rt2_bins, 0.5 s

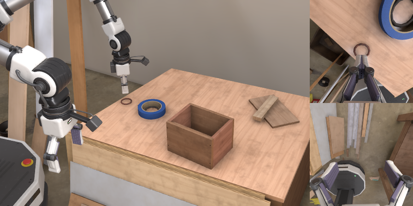R 679 -248 315, 0 0 -100, 0 -100 0, 96. L 493 457 58, 0 0 -100, 44 -90 0, 0. Camera 1198 -926 986, -32 77 -54, 93 35 -5

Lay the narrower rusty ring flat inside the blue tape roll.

0 128 128 128 128 128 128 0 128 129 101 128 129 128 255
